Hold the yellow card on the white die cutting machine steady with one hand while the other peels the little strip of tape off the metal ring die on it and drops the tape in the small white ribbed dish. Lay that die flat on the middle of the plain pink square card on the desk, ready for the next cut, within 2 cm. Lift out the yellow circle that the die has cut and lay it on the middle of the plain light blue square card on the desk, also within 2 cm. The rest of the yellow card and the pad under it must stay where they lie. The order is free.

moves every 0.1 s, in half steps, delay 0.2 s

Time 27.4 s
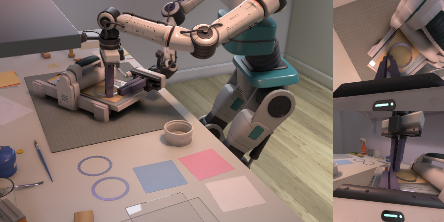C528 R458652575440500420420500560003e504616694 L449655574494600503473495596011e525601558

hold
hold
hold
L488506465493500504500
L488506465493502504500
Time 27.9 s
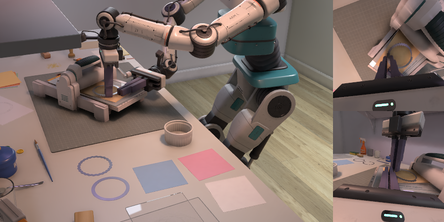C528 R458652575440501420420500560003e504616694 L448655574495600503474496597011e524600558

L486504464491502502500
L486504464491504502500
R496564525 L488506463490504504500
L486506461490502504500
L488506460491502502500
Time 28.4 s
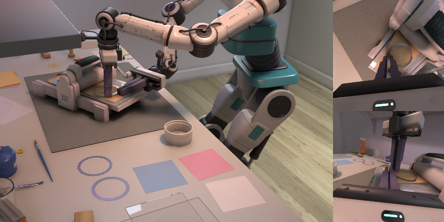C528 R458652574440501420420500560003e504617694 L448655573494600504478495597011e524600558

L488506460491504502500
R494564527 L488506460490504504500
L489506458
L489506458489500502500
hold
